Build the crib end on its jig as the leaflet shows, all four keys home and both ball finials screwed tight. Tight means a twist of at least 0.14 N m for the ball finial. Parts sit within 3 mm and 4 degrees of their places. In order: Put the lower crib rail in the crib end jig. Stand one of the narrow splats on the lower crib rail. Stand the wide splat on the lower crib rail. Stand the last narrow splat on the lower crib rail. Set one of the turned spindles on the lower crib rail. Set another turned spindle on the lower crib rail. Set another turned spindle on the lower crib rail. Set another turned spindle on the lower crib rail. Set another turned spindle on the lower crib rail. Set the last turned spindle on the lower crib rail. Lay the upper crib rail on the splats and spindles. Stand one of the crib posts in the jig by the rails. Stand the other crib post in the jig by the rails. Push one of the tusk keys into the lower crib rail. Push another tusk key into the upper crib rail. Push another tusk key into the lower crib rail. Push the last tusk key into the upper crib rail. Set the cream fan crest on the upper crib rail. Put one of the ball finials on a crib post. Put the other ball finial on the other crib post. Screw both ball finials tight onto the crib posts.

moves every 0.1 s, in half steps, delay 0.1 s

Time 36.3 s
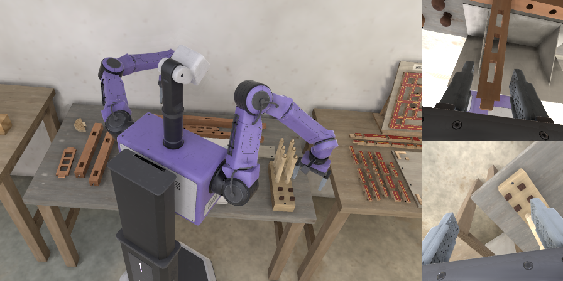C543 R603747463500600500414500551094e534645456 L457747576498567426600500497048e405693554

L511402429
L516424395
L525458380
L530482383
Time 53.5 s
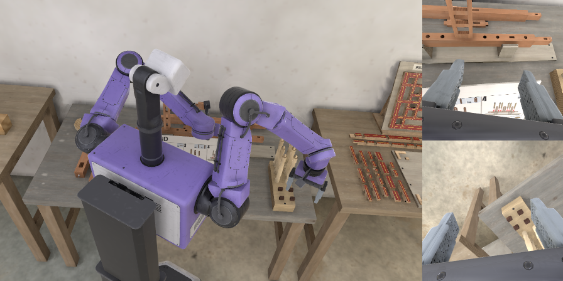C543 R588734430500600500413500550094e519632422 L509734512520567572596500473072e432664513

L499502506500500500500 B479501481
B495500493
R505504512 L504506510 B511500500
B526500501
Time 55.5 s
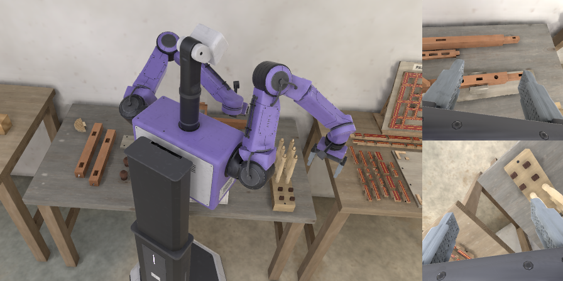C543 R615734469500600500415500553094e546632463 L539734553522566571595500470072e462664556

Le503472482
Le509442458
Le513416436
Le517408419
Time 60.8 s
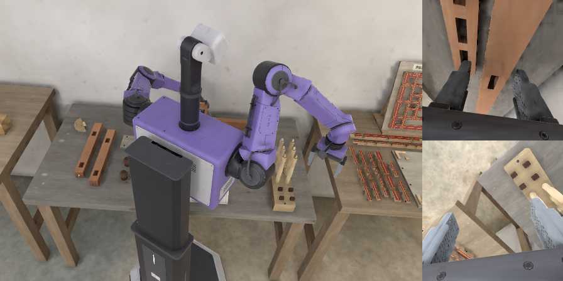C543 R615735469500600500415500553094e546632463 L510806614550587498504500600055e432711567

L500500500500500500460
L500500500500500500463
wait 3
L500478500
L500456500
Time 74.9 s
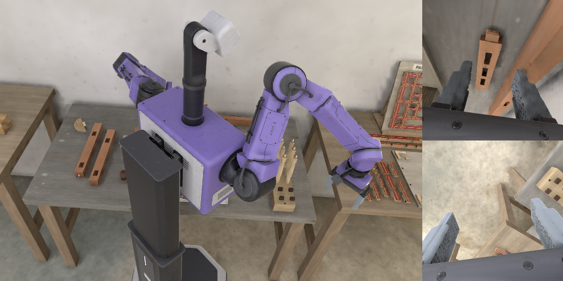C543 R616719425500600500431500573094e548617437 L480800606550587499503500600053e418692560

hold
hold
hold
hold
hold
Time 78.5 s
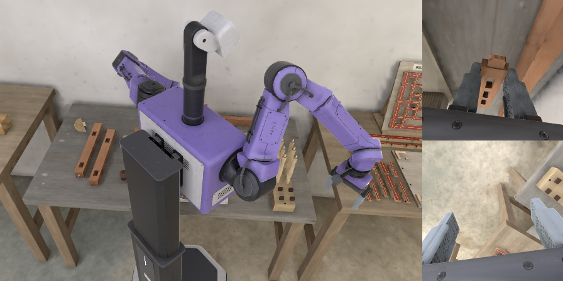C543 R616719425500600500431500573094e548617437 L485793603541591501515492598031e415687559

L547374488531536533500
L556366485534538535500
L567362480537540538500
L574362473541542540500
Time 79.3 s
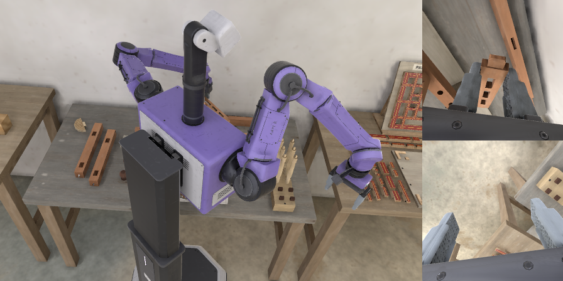C543 R616719425500600500431500573094e548617437 L503756596512596525558473577031e419679562

L597416418553550546500
L597430411554550544500
L594446409554548544500
L590458407553548543500
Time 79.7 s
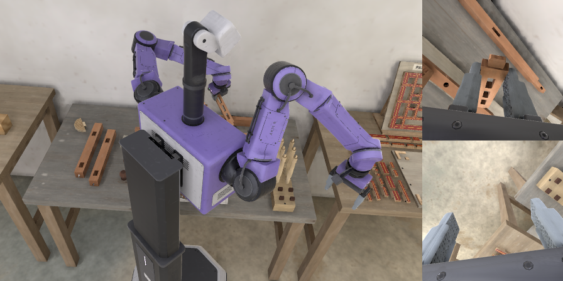C543 R616719425500600500431500573094e548617437 L518742585499587549582473550031e440668567

L584468412554548542500
L576480421554550542500
L563494436552550540500
L549508453549546538500
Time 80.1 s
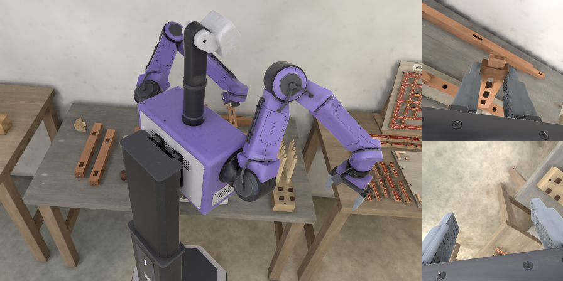C543 R616719425500600500431500573094e548617437 L532736571496568573597484520031e468656563

L530526470535532526500
L516536484520520516500
L506530495
L501518498
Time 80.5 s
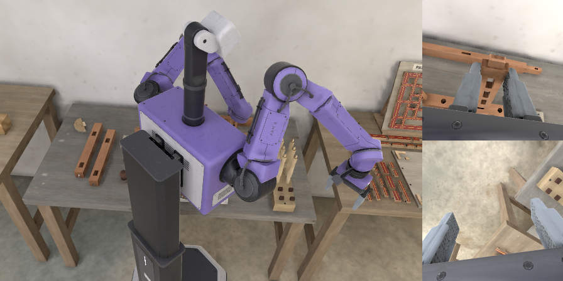C543 R617719425500600500431500573094e548617437 L538739565502551586600499498031e487654554

hold
hold
hold
L500508500500498500500
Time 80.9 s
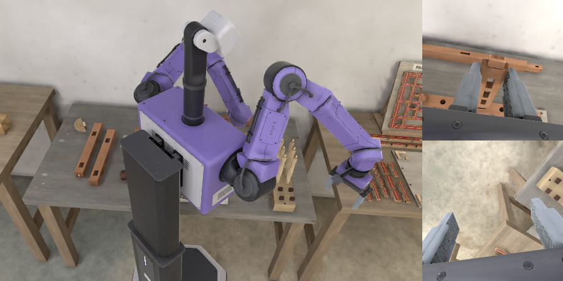C543 R616719425500600500431500573094e548617437 L538741565503550587600500496031e488655554

L499516502498498499500
L499524502
L499528502
L500528500
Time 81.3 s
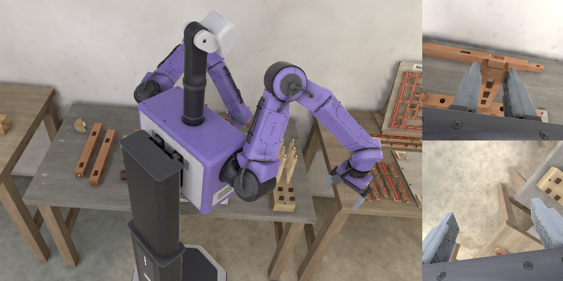C543 R616719425500600500431500573094e548617437 L538743565503550586600500497031e489657554

L500526500500500500500
L501518498
hold
hold
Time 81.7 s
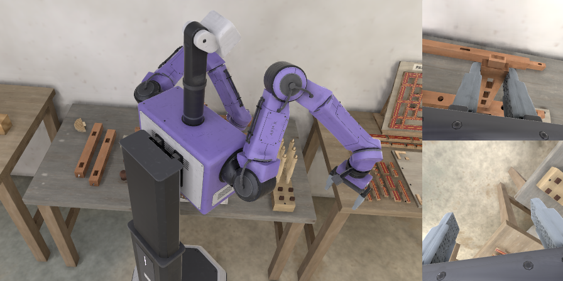C543 R616719425500600500431500573094e548617437 L538747565503550587600500497031e491660554

hold
hold
L501502503500500500500
hold
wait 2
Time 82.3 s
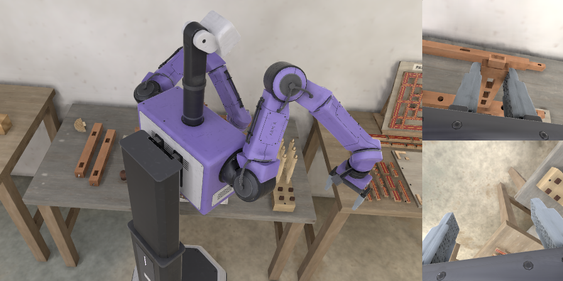C543 R616719425500600500431500573094e548617437 L538747565503549587600500497031e491660554

L500500500
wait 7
L500500500500500500517
L499502502498500499500
L499506502
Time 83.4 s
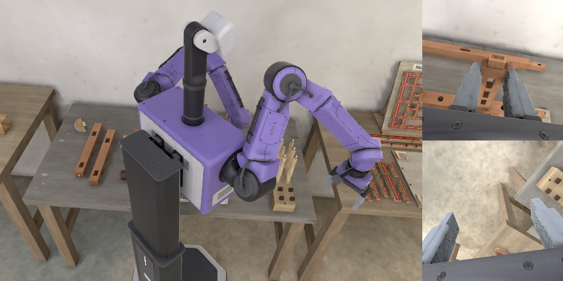C543 R616719425500600500431500573094e548617437 L538747565503549587600500497042e492659553

L498506503
L499504502498500499500
hold
L501498498
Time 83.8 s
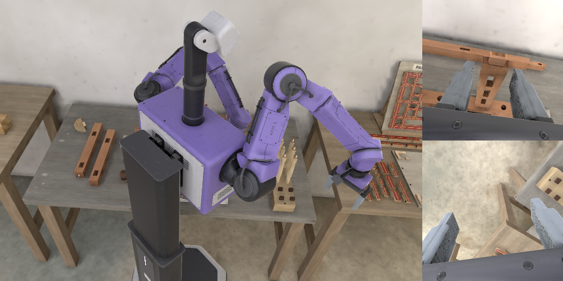C543 R616719425500600500431500573094e548617437 L538747565503550587600499497048e491660554

L500488483
L500478461
L500468440493498500500
L507464425485494497500
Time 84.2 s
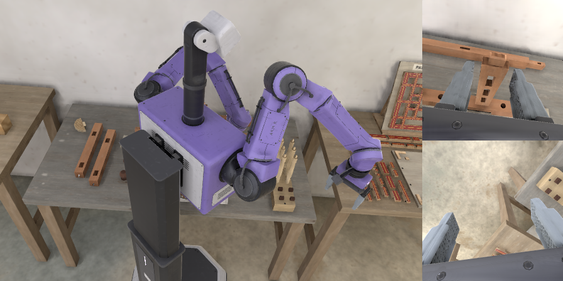C543 R616719425500600500431500573094e548617437 L538745562503550586600499497048e492658553

L526476426470486494500
L552492434453478490500
L581508441441472487500
L603520449435470485500
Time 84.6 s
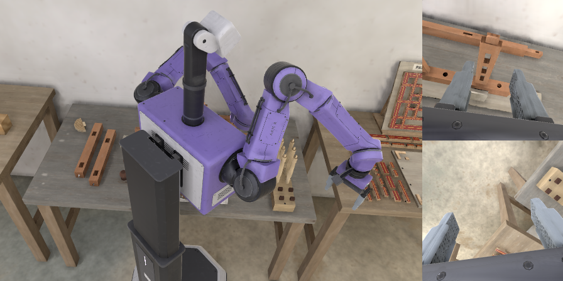C543 R616719425500600500431500573094e548617437 L543742550499564577600496505048e491660554

L617526449434470484500
L626528450432470483490
L631528449432470483500
L636528450432470483500
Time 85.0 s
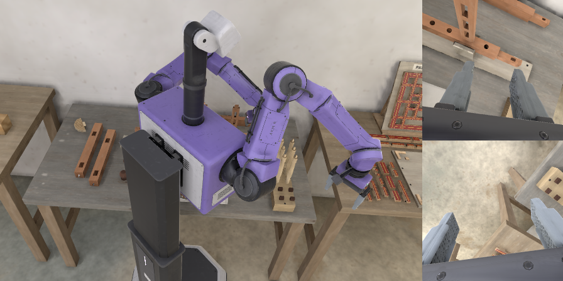C543 R616719425500600500431500573094e548617437 L558745543494584554597493521046e494669555

L636528450432470483500
L634526453434470484500
L612522460444474486500
L586518469457480488500
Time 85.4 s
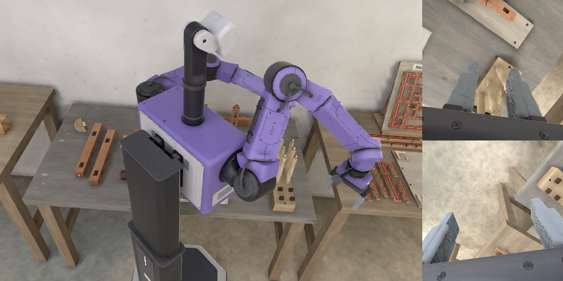C543 R616719425500600500431500573094e548617437 L579749536495598520592496539038e502682549

L554512481472488491500
hold
hold
hold
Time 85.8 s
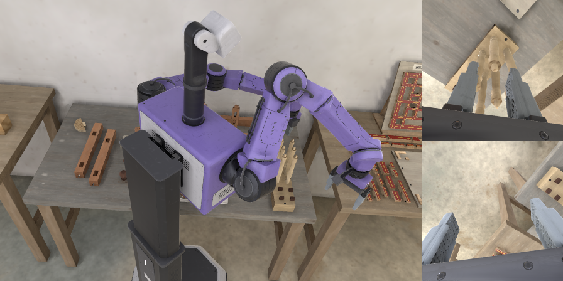C543 R616719425500600500431500573094e548617437 L590751532499600500588501548038e508688543

hold
hold
L502514501501500498500
L502530501
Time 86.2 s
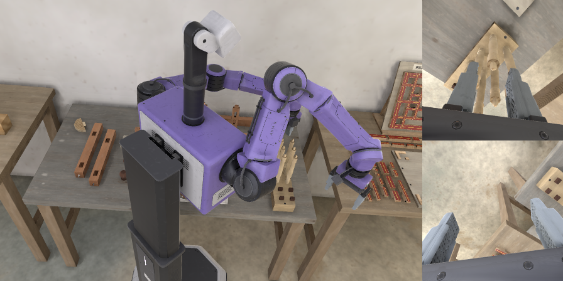C543 R616719425500600500431500573094e548617437 L591752532500600500588500548038e508688543

L502550501
L502562501
L502558501
L500546500
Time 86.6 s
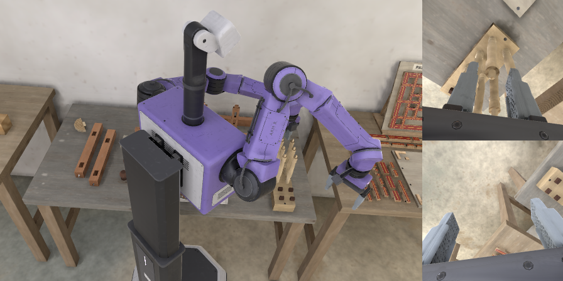C543 R616719425500600500431500573094e548617437 L591759532500600500588500548038e508691542

L500528500
hold
hold
L500502500
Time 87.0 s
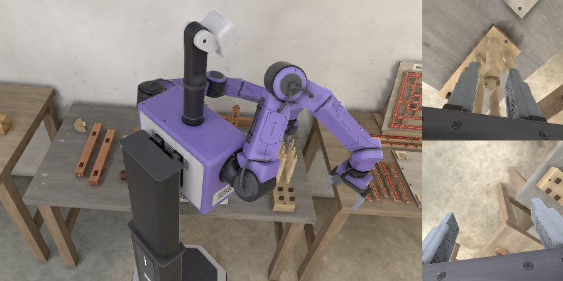C543 R616719425500600500431500573094e548617437 L591763532500600500588500548038e508694541

L500500500500500500462
L500500500
hold
hold
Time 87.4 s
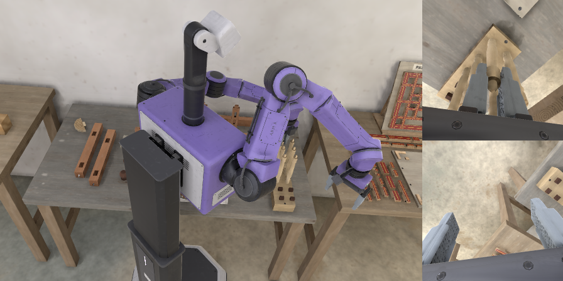C543 R616719425500600500431500573094e548617437 L591764532500600500588500548018e508694541

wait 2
L500478500
L497454501500502500500
L493426503500510500500
L481412506500524500500
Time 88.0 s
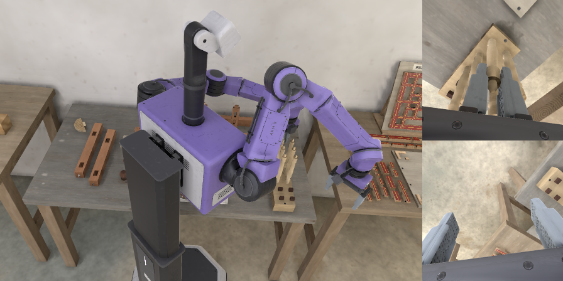C543 R617719425500600500431500573094e548617437 L591758532500600500588499547018e508692542

L449412518500546500500
L411422534500566500500
L379438546498576499500
L359450554497578501500
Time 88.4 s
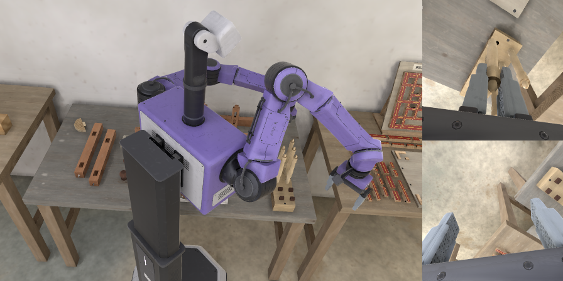C543 R617719425500600500431500573094e548617437 L583747535501600501597499525018e502685549

L350458557499576502500
L345462557499574502500
L347464558499572502500
L347466558499572502500
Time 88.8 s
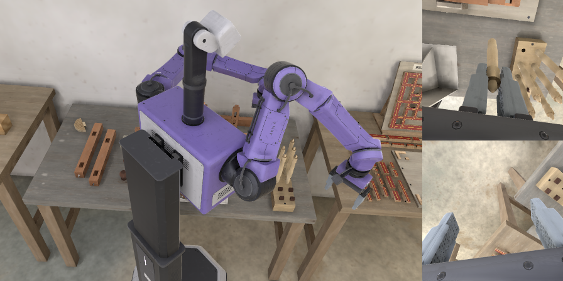C543 R616719425500600500431500573094e548617437 L557739545502600500598498479018e475678566

L346466562501572503500
L348470566501572503500
L350474572501574503500
L356482574501578503500
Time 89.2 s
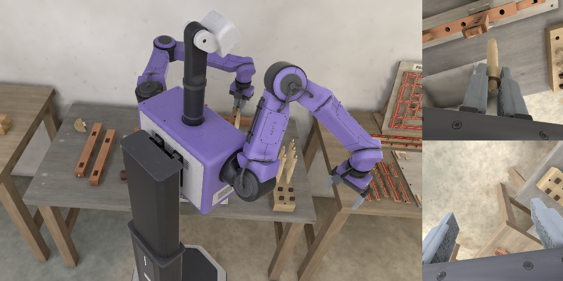C543 R616719425500600500431500573094e548617437 L537735554502600499586498448018e457674569

L372498570501582503500
L395514562503582502500
L430532542503562502500
L461540525
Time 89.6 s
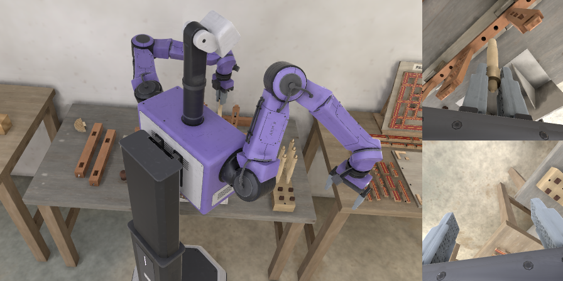C543 R616719425500600500431500573094e548617437 L517735565501600500553500415018e432674566

L484534509
hold
hold
L500502500
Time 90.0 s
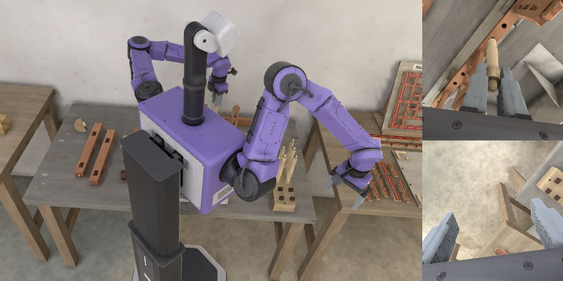C543 R616719425500600500431500573094e548617437 L515739566500600501547500412018e431675566

hold
hold
L502506501497500501500
L502514501
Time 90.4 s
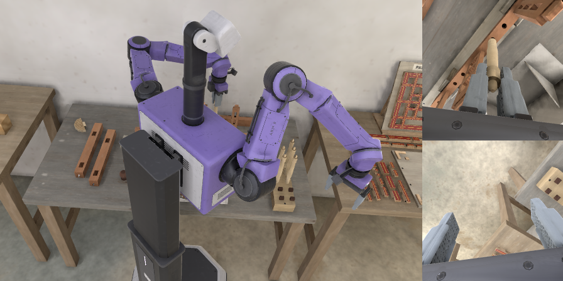C543 R616719425500600500431500573094e548617437 L515739566500600501547500412018e431675566

L500522500
L500526500498500499500
L499526502
L499528502
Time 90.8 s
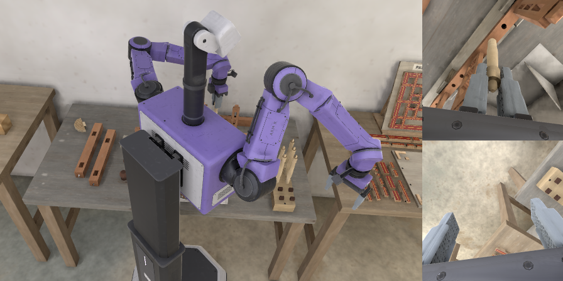C543 R616719425500600500431500573094e548617437 L515743567500600499547499412018e431676566

L500526500
L500524500
hold
hold
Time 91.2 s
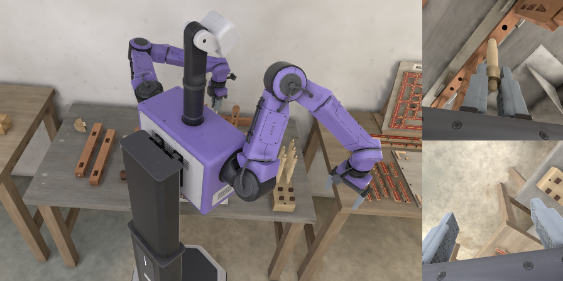C543 R616719425500600500431500573094e548617437 L515747567500600499547499412018e432677567

hold
L500506500
hold
hold
L500500500
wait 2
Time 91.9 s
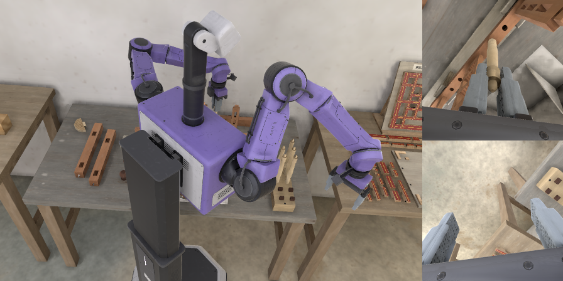C543 R616719425500600500431500573094e548617437 L515747567500600499547499412018e432677567

hold
hold
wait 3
L500500500500500500517
hold
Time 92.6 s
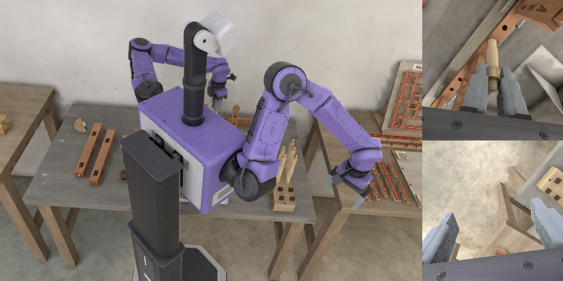C543 R616719425500600500431500573094e548617437 L515747567500600499547499412023e432677567

L500502500
L500504500
hold
L500486500
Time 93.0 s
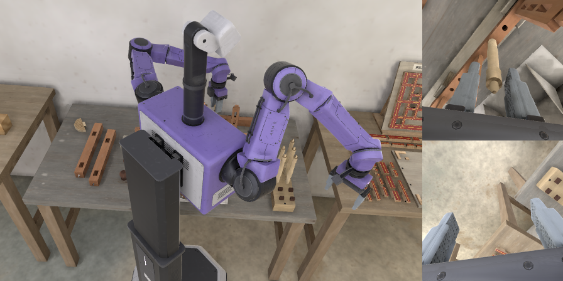C543 R616719425500600500431500573094e548617437 L515747567500600499547499412035e432677567

L500462500
L501436498500506500500
L505418496500516500500
L523422484500540500500
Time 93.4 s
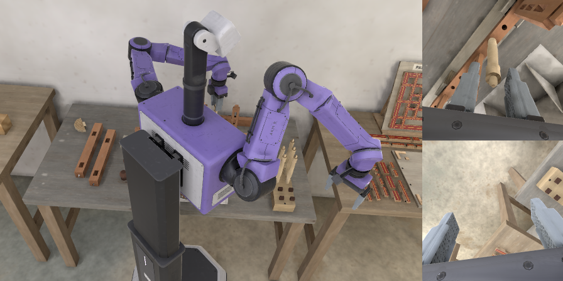C543 R616719425500600500431500573094e548617437 L515743567500600499547499412035e431676566

L549442468500568500500
L579470448500592500500
L608494431500604500500
L626514419500608500500
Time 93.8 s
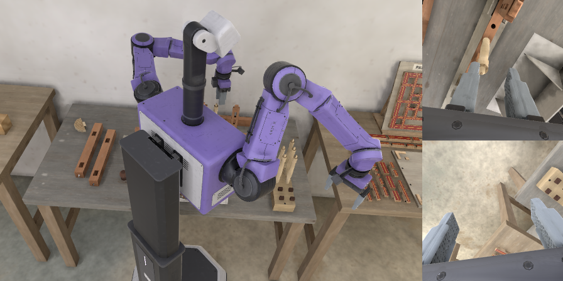C543 R616719425500600500431500573094e548617437 L522732562500600499512499401035e442670568

L635526413501608498504e650492500
L638534410499606497500
L641540410499604497500
L641542410499600497500
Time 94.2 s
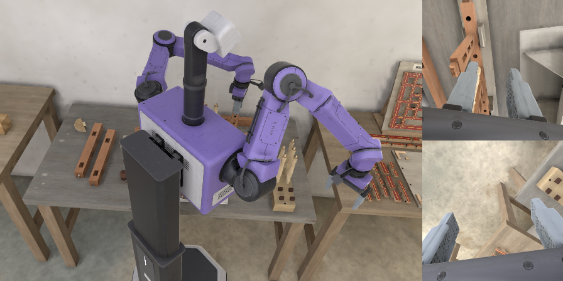C543 R616719425500600500431500573094e548617437 L540735550499600500462499407039e459669568

L642544408499598497500
L641544410499598497500
L641546410499598497500
L639544413499596497500
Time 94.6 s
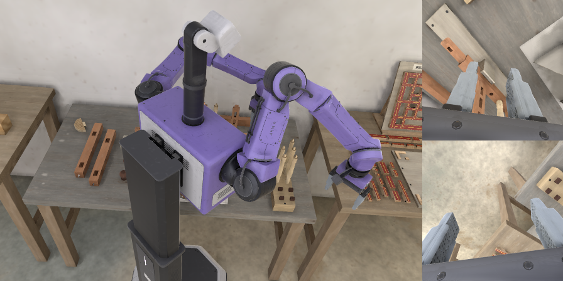C543 R616719425500600500431500573094e548617437 L562742537499600499420499440039e484670561

L635544415499592497500
L614538428501580496500
L589530444501560496500
L556520463501540496500
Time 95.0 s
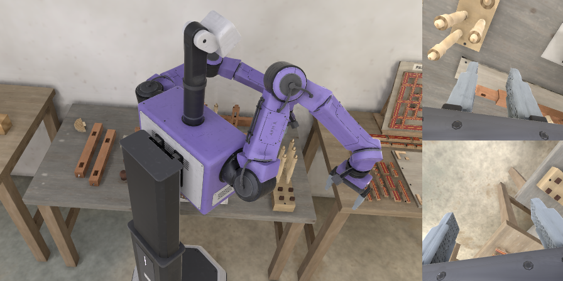C543 R617719425500600500431500573094e548617437 L585749523499600499400499490039e508676543

hold
hold
hold
hold
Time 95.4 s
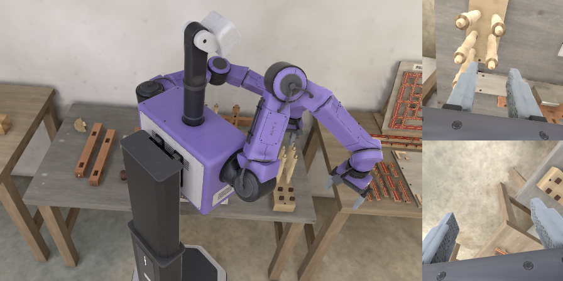C543 R616719425500600500431500573094e548617437 L590751519500600500400500503039e511678540

hold
L500502500
L500514500
L503530499502500501500
L503550499
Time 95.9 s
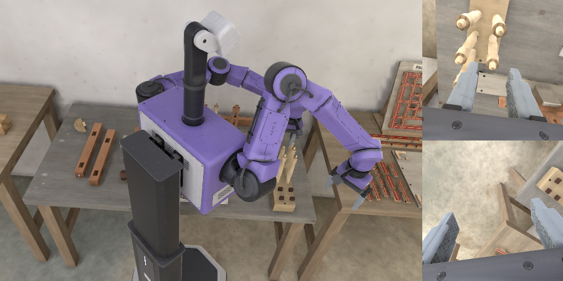C543 R616719425500600500431500573094e548617437 L590752519501600500400501503039e511679539

L501562498
L500558500
L500548500
hold
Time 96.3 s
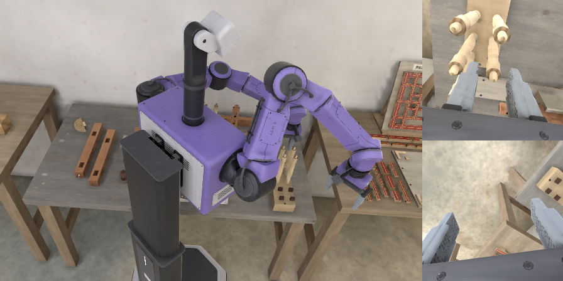C543 R616719425500600500431500573094e548617437 L591760519500600500400500503039e512683538

L500516500
hold
hold
hold
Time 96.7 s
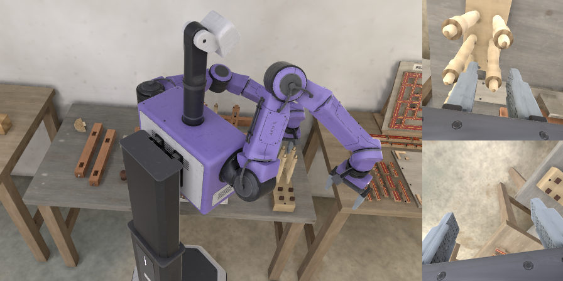C543 R616719425500600500431500573094e548617437 L591764519500600500400500503039e512685537

L500500500500500500462
hold
hold
hold
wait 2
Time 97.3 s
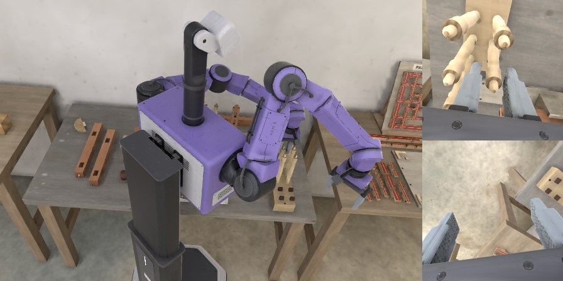C543 R616719425500600500431500573094e548617437 L591764519500600500400500503018e512685537

hold
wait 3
L498476499
L497450501
L487420508
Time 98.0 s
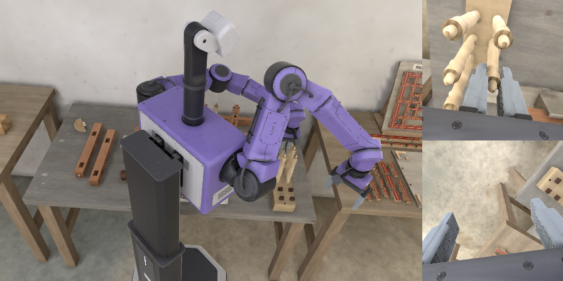C543 R617719425500600500431500573094e548617437 L591761519500600500400500503018e512683538

L470406519
L436410541497500501500
L403422560
L377438578
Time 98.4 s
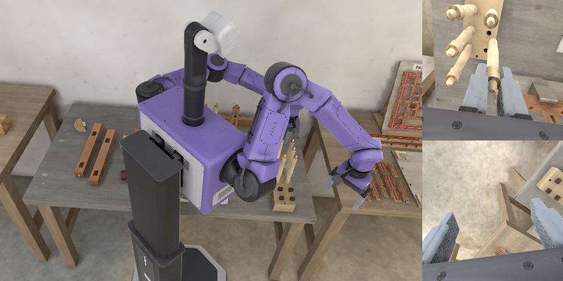C543 R617719425500600500431500573094e548617437 L585749522501600500400501503018e508676543

L362448585
L357456589498500503500e361466584
L355460588e354476572
L357462589498500503500e349480559
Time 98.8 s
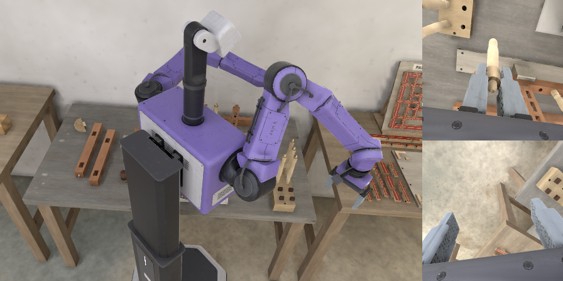C543 R616719425500600500431500573094e548617437 L562740537501600499400501503018e483668561

L358464592
L359468597
L363474602
L373488605501500503500
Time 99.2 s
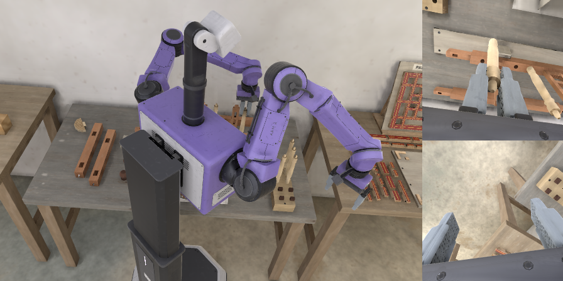C543 R616719425500600500431500573094e548617437 L543735550501600499400501503018e465665566

L388502600503498502500
L422522575
L455536545
L481532521
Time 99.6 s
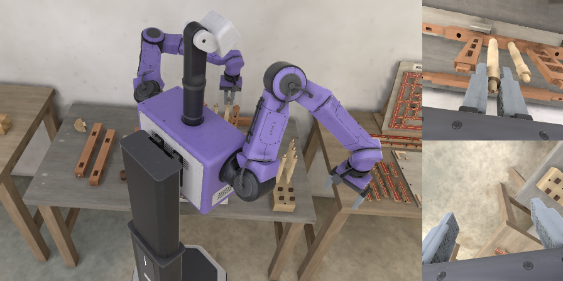C543 R616719425500600500431500573094e548617437 L527735565500600500400501503018e445666567

L494522508
hold
hold
hold
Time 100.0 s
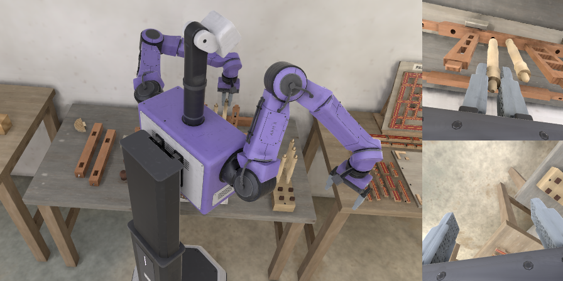C543 R617719425500600500431500573094e548617437 L526739566500600500400500503018e444668568

hold
L500506500500502500500
L500514500501502498500
L500522500
